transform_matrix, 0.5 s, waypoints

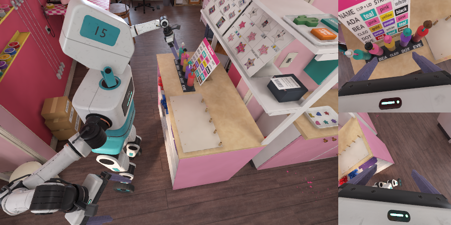R 211 -466 1191, 42 19 -89, -33 -88 -34, 128. L 369 634 1090, 42 2 -91, 4 -100 0, 128. Base. Camera 378 -573 1878, -2 61 -80, 100 9 4
right matrix: 0.844 -0.331 0.422 0.211 -0.439 -0.879 0.188 -0.466 0.309 -0.343 -0.887 1.191; gripper: 0.128
left matrix: 0.906 0.044 0.421 0.369 0.041 -0.999 0.016 0.634 0.421 0.003 -0.907 1.090; gripper: 0.128
base: 0.000 0.000 0.000

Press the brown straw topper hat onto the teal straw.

done
